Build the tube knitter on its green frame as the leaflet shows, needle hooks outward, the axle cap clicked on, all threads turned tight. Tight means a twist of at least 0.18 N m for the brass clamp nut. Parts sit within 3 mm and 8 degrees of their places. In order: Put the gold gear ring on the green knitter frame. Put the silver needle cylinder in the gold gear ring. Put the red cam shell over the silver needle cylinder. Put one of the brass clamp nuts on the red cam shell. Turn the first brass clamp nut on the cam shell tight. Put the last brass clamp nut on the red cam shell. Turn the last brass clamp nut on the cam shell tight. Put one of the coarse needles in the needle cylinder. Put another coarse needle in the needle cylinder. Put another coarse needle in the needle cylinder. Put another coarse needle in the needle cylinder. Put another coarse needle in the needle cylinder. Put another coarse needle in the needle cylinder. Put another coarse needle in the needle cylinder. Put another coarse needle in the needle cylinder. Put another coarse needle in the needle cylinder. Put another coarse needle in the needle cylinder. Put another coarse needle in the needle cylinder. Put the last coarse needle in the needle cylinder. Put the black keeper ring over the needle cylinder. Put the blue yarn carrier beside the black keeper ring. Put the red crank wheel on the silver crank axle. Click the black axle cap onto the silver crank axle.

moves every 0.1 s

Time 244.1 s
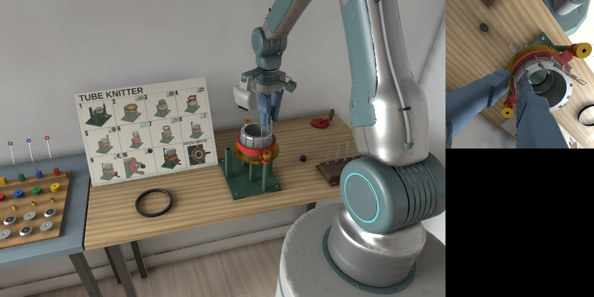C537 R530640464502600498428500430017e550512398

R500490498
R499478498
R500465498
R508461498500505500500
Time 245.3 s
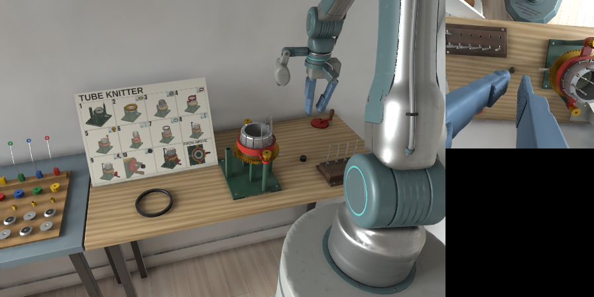C537 R566629462499600498400499505017e567505388

R553510495500534499500
R553511495501534498500
R553510495501534498500
R553510495501535498500
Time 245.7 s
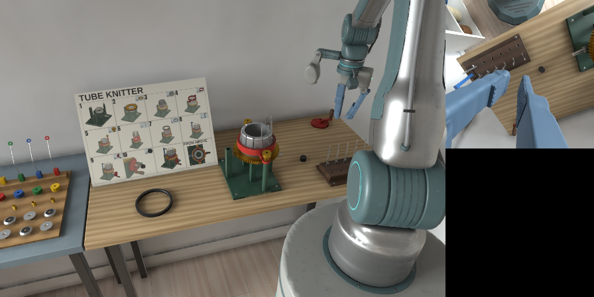C537 R588634461499600499415500553017e575507391

R553511495500535498500
R553511495500534498500
R552511495501534498500
R546516496501531498500
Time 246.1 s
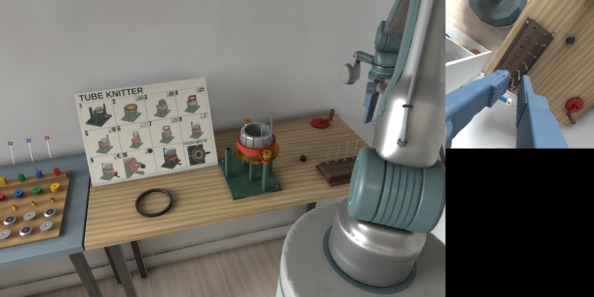C537 R611639460500600500452500588017e585510394

R536526496500524499500
R524535498500515499500
R511539499500507499500
R501538498
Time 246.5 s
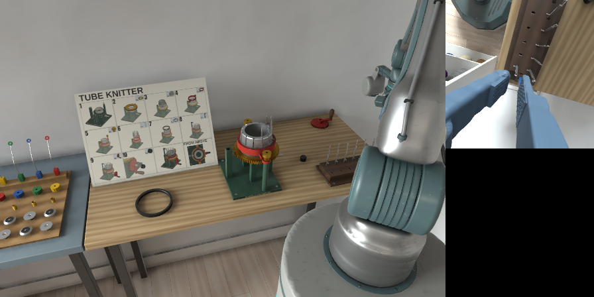C537 R622652459500600499476500597017e594517402

R498533497
R499526497
R500519497501500499500
R500511497
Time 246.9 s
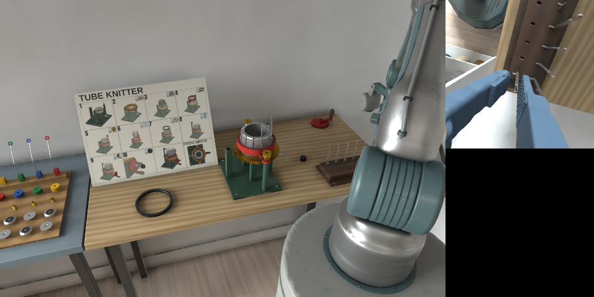C537 R622665458500600500476500597017e597523408

R499504498
hold
hold
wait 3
R498498500
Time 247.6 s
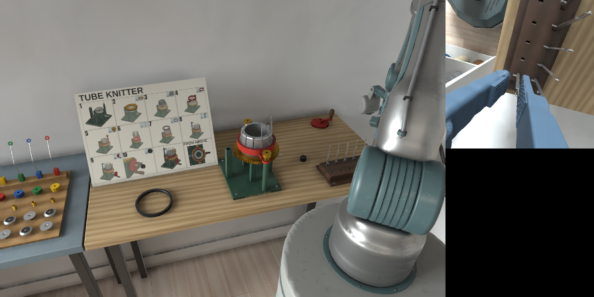C537 R622666458501600500476500597017e597524409

R497498500
hold
hold
hold
R500499498
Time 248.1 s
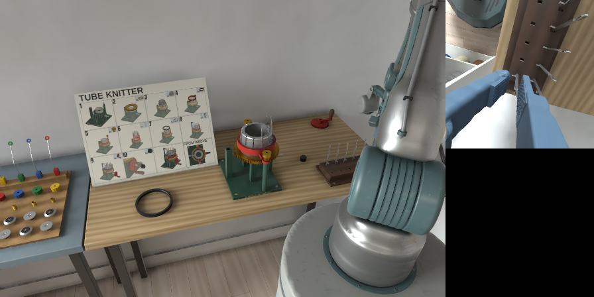C537 R622666458501600500476500597017e597524409

R500499497500500500483
hold
R499499499
hold
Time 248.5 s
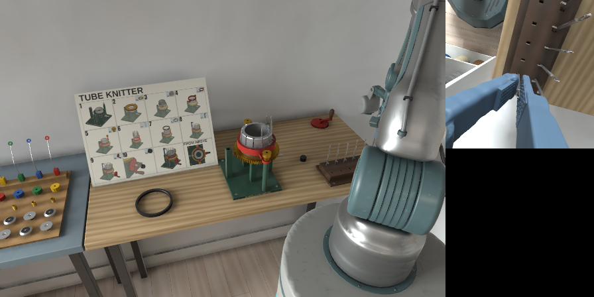C537 R622666458501600500476500597004e597524409

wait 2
R499498499
R499492499
R499484499
R499470499
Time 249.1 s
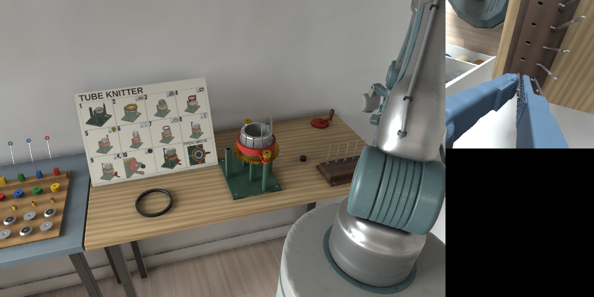C537 R622663458501600500476500597004e596522407

R498457500
R496445500500498500500
R492440501500494500500
R483442502499487500500
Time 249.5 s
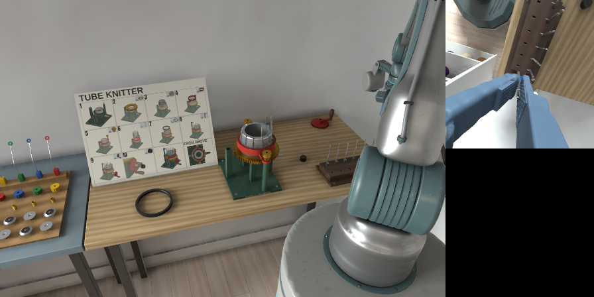C537 R621642458501600501472500596004e590512395

R473449504499480501500
R463462506499472501500
R455474507499466501500
R451483507499462501500
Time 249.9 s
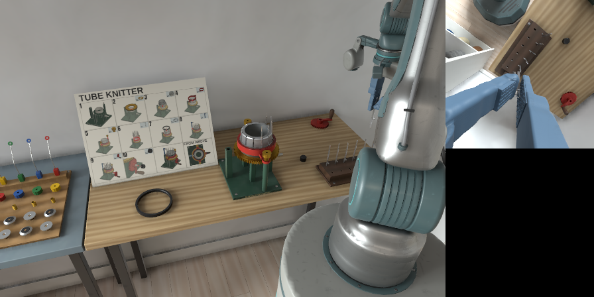C537 R606625460501600500438501579004e581506387

R450487507500461502500
R449489507500461502500
R449489507499461501500
R450489507499461501500
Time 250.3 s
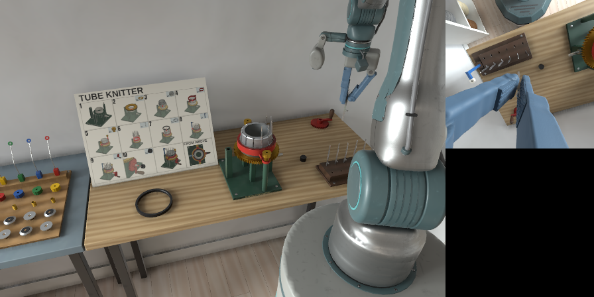C537 R585620463501600499405501532004e573504385

R450489507499461502500
R450489507499461502500
R450489508499461501500
R450489508500461501500
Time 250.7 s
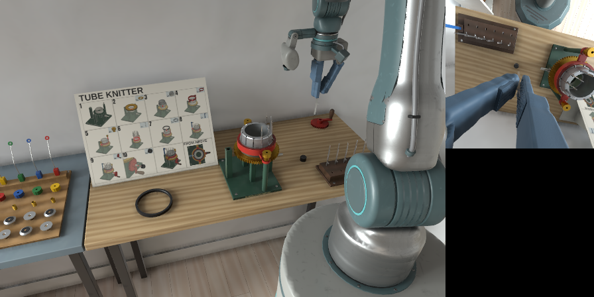C537 R564616465501600498403501476004e566504385

R451489507500461501500
R451489507500461501500
R451489507499461501500
R452489507499462501500
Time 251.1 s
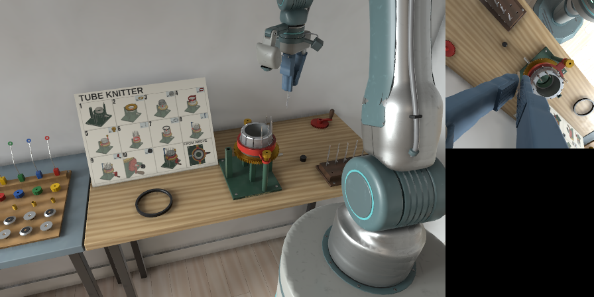C537 R543612468503600498432500427004e558505386

R455491506499464501500
R464503505500471501500
R474516503500480501500
R487519502500489501500
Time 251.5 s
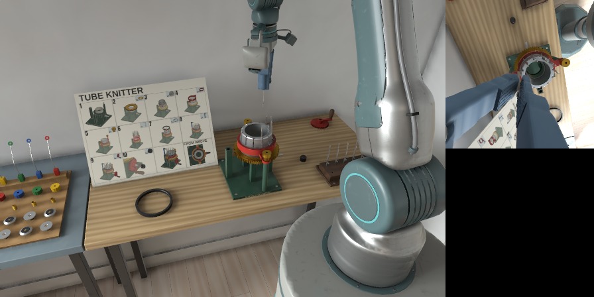C537 R527613470503600498469499405004e552508390

R497515500
R501508498
hold
R501499499
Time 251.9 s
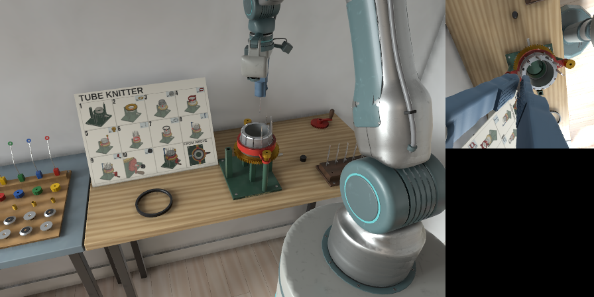C537 R526618470503600498473499404004e551509392

hold
hold
hold
R502499498
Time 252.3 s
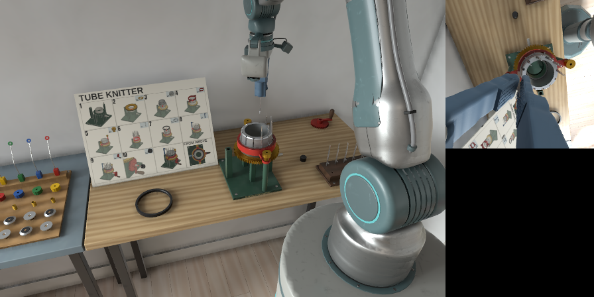C537 R526618470503600498472499404004e551509392

R503499498
hold
hold
hold
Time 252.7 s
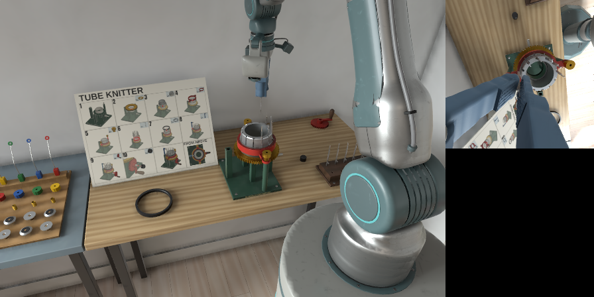C537 R526618470503600498472499404004e551509392

R499502494501500500500
R498506490
R498511491
R499514495
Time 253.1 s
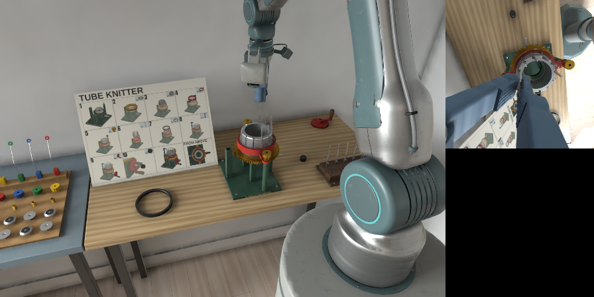C537 R525622467503600499472500404004e551508391

R500515497
R501514498
R501516498
R501520498
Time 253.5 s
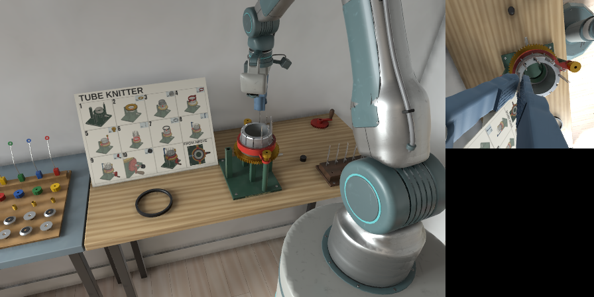C537 R525629467503600499472500404004e550510394

R501523498
R501523498
R501519499
R501515499
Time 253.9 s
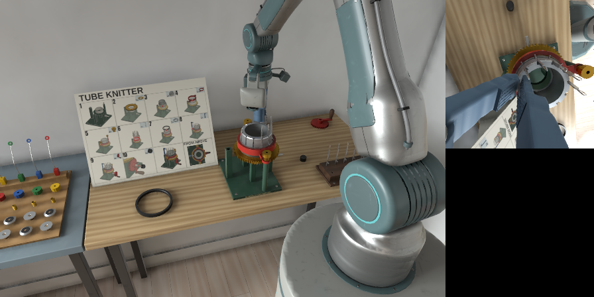C537 R525638467503600499472500404004e548513398

R501508499
hold
hold
R501499499500500500511
hold
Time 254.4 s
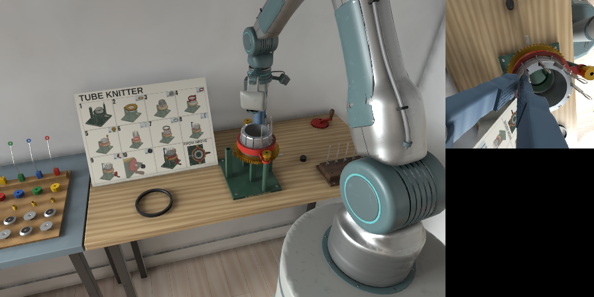C537 R525640467503600499472500404004e548513399

hold
hold
R501496498
R501489497
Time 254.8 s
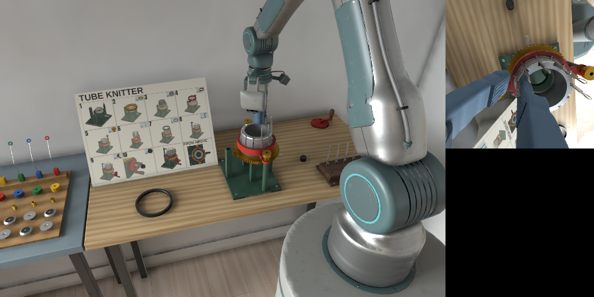C537 R525640467503600499472500404017e548513399

R501477497
R501463498
R511463497500497500500
R528474493500492500500
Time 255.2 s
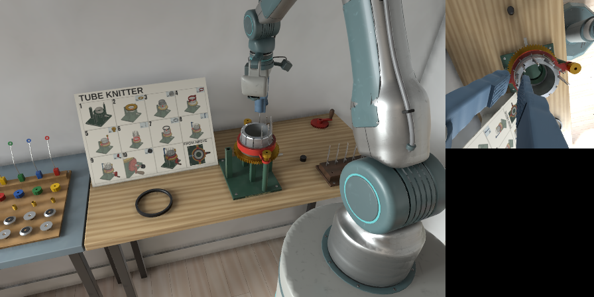C537 R527627466503600500474500403017e551509392

R545493488500488501500
R555508485500485501500
R560518483499484501500
R562521483499484501500
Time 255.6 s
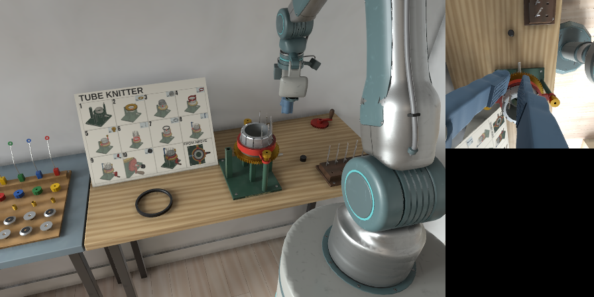C537 R548629461501600500494500400017e560506388

R562521483500484500500
R562521483500483500500
R556525484500485500500
R546533487499488500500
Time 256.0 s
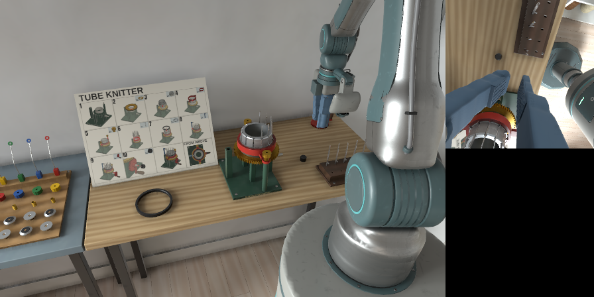C537 R574639456499600499517500402017e570506390

R530539491500492499500
R514542495500496499500
R503540498
R499536500
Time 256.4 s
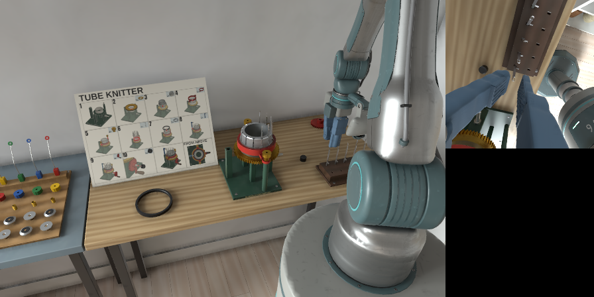C537 R582656454499600499525499403017e575513402

R499528501
R499520501
R499511501
R500504500
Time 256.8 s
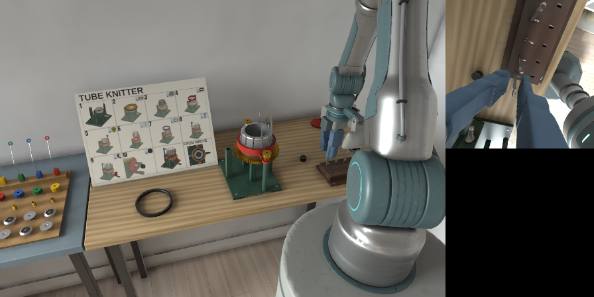C537 R582665454500600499525499403017e575518409

hold
R500499499
hold
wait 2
R499499499
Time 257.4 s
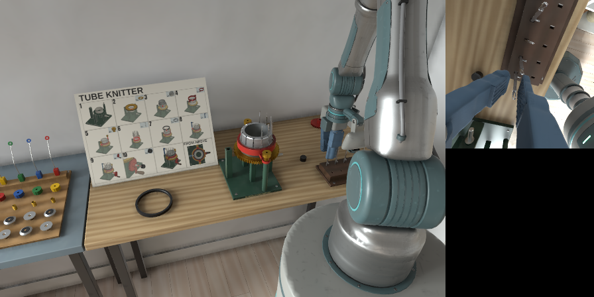C537 R582666455500600499525499403017e575519409

R498499500
hold
hold
hold
R500499500
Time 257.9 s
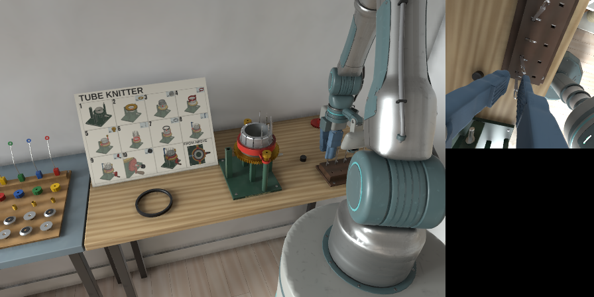C537 R581666455500600499525499403017e575519409

R500499501500500500483
hold
R499499500
hold
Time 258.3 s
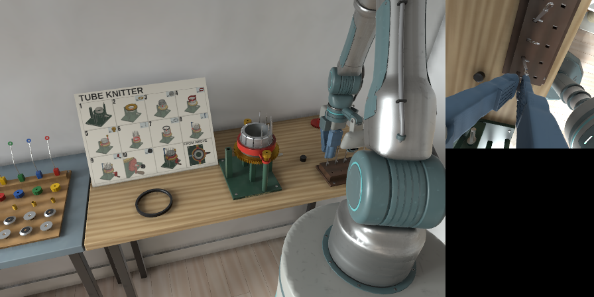C537 R581666456500600499525499403004e575519410

R500498498
R500493498
R500485498
R500472499
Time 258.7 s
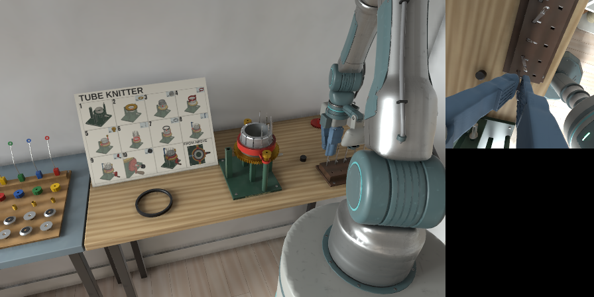C537 R581662456500600499525499403004e575517408

R499459499
R498448500500502500500
R496442501500506500500
R490443502500514500500
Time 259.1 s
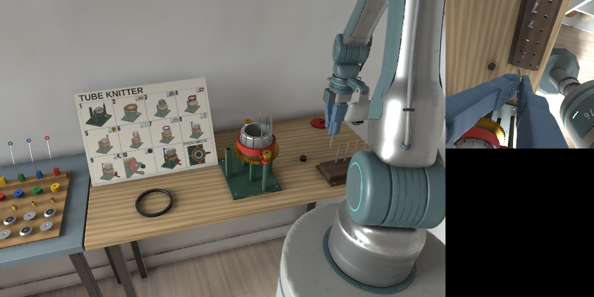C537 R580640456500600500518500402004e573508393

R484448504499522500500
R477460506499532500500
R472471507500541500500
R468481508501546500500
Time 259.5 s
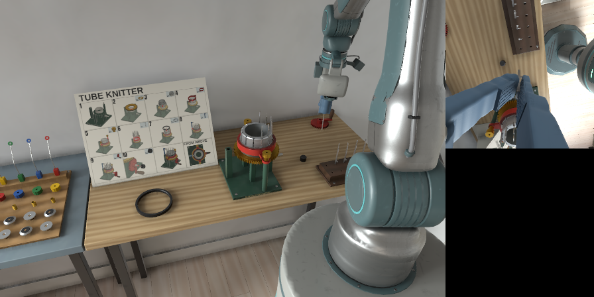C537 R570625458500600500468500405004e568503383

R467486508501547501500
R467489507501547501500
R467489507501548501500
R467488508501548501500
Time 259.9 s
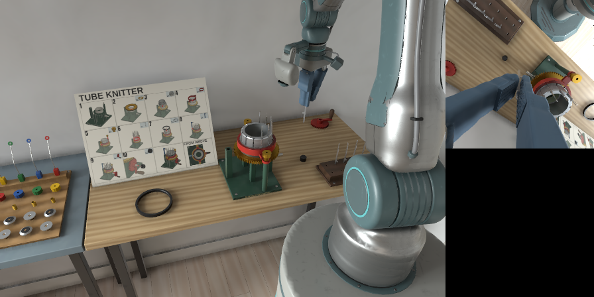C537 R556620461500600501415500448004e564503382

R468488508501548501500
R468488508501548500500
R468489507501548500500
R468489507501548500500
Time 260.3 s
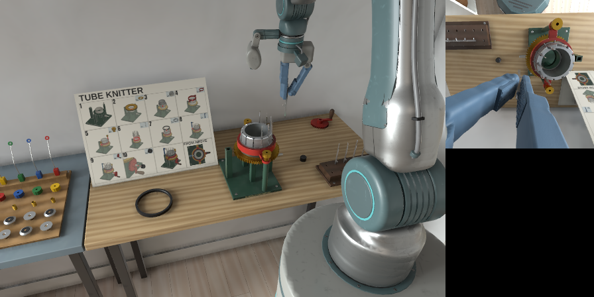C537 R542616464501600502401501515004e559503383

R469488507501548500500
R469488507501548499500
R469488507502548499500
R469489507502546499500
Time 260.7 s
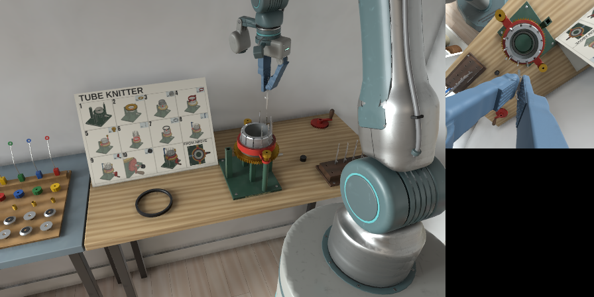C537 R528611467504600502434501575004e554505385

R471491506501544500500
R477504505501535500500
R485516503501525500500
R493519501500513500500
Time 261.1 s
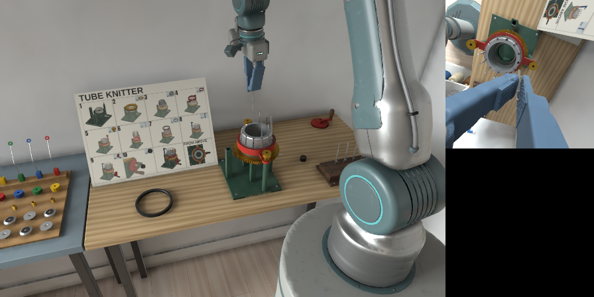C537 R519615469505600501474500597004e549508389

R498514499500505500500
R501507498
hold
R501499499
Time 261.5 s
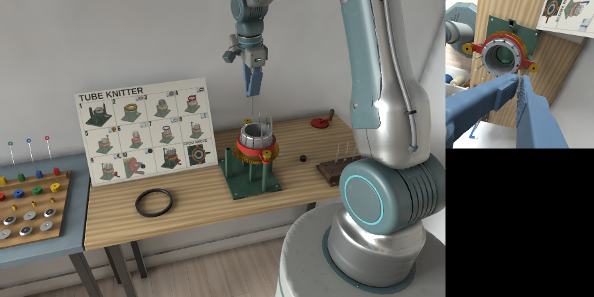C537 R519618469505600501476500597004e548509391

hold
R501500499
R501503497
R501508495500499501500
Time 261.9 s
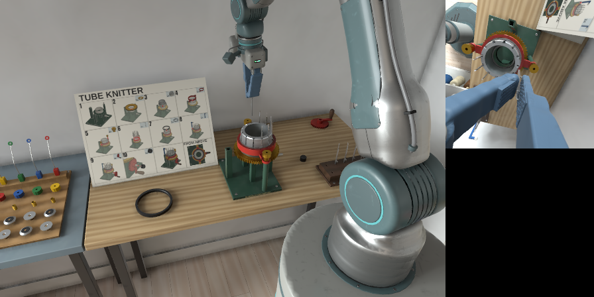C537 R519619469505600501476500597004e548509391

R501513496
R501515498
R501515499
R501514499
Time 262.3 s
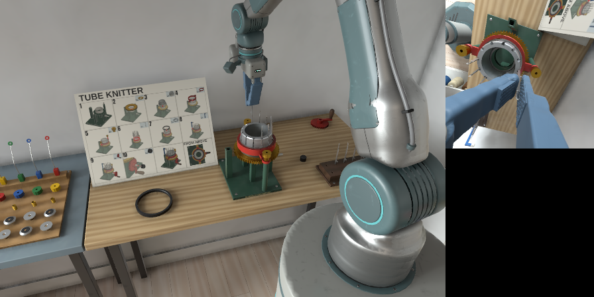C537 R519626468504600501475500597004e547510393

R502516498
R502519498
R501522498
R501523499
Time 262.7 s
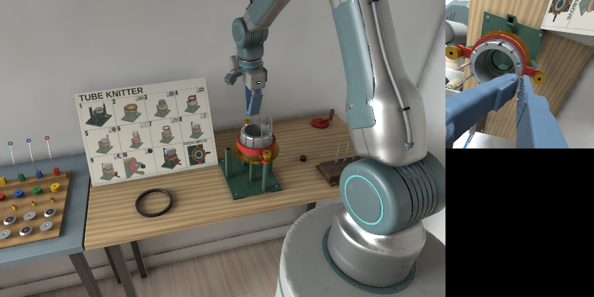C537 R519635468504600501475500597004e546513397

R501519499
R501514499
hold
R501501499
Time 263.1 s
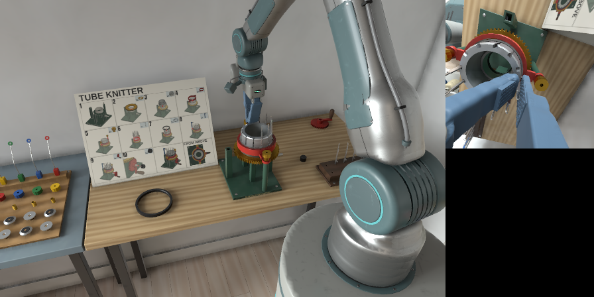C537 R519640468504600501475500597004e544515400

hold
hold
R501499499500501500511
hold
hold
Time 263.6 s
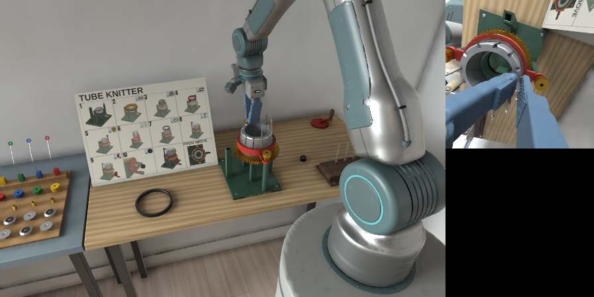C537 R519640468504600501476500597014e544515400

hold
hold
hold
R500495499
R500489500
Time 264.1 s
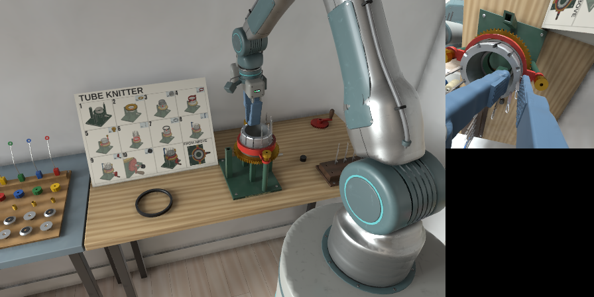C537 R519640468504600501476500597017e544515400

R501479501
R501466500
R510463498
R526470495
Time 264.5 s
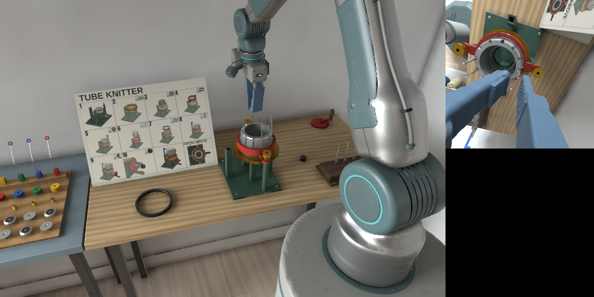C537 R522627468504600501476500597017e547511394

R543486493500500501500
R555503491
R562514490499500501500
R564517489
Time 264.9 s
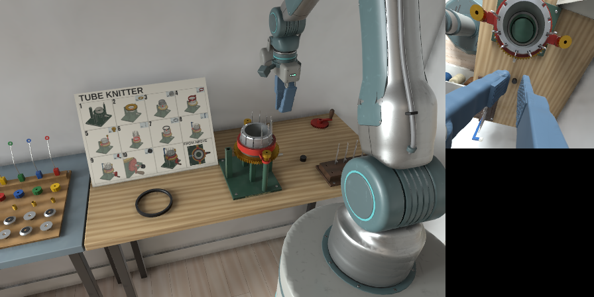C537 R545629466502600500476500597017e557507391

R564517489500500501500
R564517488
R565518488500500500500
R564518489499500500500
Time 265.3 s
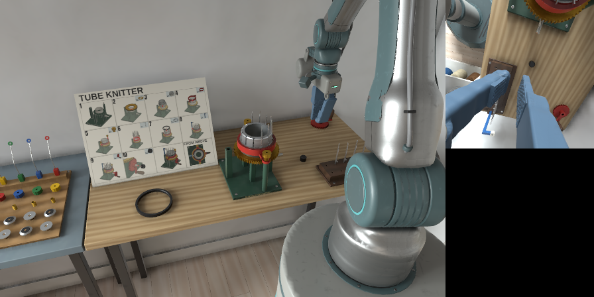C537 R572637462500600500476500597017e567507392

R556523491
R542532492
R526539495
R511541498
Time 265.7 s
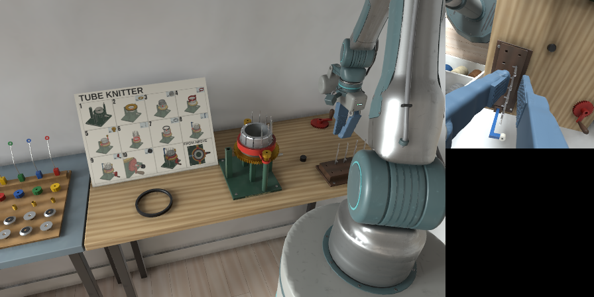C537 R588651460500600499476501597017e576512400

R502538498
R499533497
R500525496
R500518496
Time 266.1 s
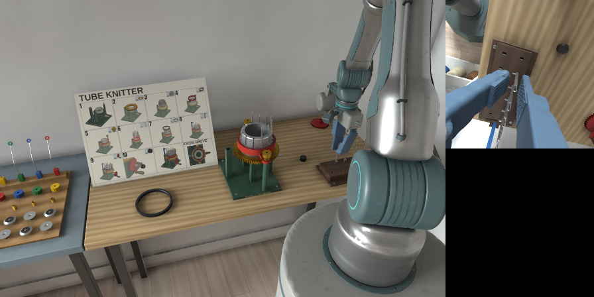C537 R589664459501600499476501597017e578519409

R500510497
R500504498
hold
hold
hold
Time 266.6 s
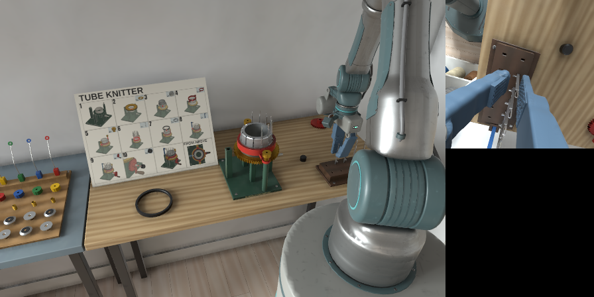C537 R589666459501600500476501597017e579520411

R500499499500500501483
hold
hold
hold
R500498499
